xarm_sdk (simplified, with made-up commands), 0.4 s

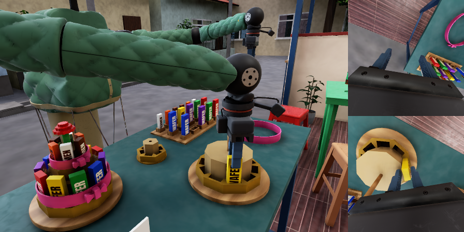R 903 -162 106, 1 0 -100, 55 -84 1, 26. L 717 540 267, 0 0 -100, 12 -99 0, 74. Base. Camera 1057 -616 391, -56 76 -34, 81 58 -4
right.set_servo_cartesian([903.2, -162.5, 105.9, 179.6, -0.1, 33.2])
right.set_gripper_position(201)
left.set_servo_cartesian([716.5, 539.9, 267.2, -180.0, 0.2, 6.8])
left.set_gripper_position(572)
base.move(0.0, 0.0, 0.0)

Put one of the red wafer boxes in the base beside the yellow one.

right.set_servo_cartesian([902.6, -163.0, 123.7, 179.6, -0.2, 33.2])
left.set_servo_cartesian([716.4, 539.7, 267.5, -180.0, 0.2, 6.8])
base.move(0.0, -0.1, 0.0)
